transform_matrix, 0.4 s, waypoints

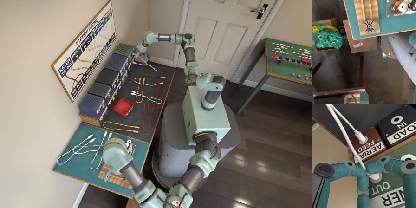R 396 -705 121, 45 -18 -88, 89 16 42, 2, tips 0 -4 134, 13 4 133, -9 3 132. L 457 281 311, 0 0 -100, 0 -100 0, 142, tips 0 82 147, 71 -41 147, -71 -41 147. Base. Camera 359 513 1190, -7 -56 -83, -100 6 5
right matrix: -0.068 0.891 0.448 0.396 0.970 0.164 -0.179 -0.705 -0.233 0.423 -0.876 0.121; gripper: 0.002; thumb: 0.000 -0.004 0.134; index: 0.013 0.004 0.133; middle: -0.009 0.003 0.132
left matrix: 1.000 0.001 -0.001 0.457 0.001 -1.000 -0.001 0.281 -0.001 0.001 -1.000 0.311; gripper: 0.142; thumb: 0.000 0.082 0.147; index: 0.071 -0.041 0.147; middle: -0.071 -0.041 0.147
base: 0.000 0.000 0.000

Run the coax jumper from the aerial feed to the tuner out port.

right matrix: -0.066 0.887 0.456 0.404 0.971 0.163 -0.176 -0.704 -0.231 0.431 -0.872 0.121; gripper: 0.000; thumb: 0.000 0.010 0.125; index: -0.002 -0.001 0.123; middle: 0.002 -0.002 0.123
left matrix: 1.000 0.001 -0.002 0.458 0.001 -1.000 0.000 0.281 -0.002 0.000 -1.000 0.310
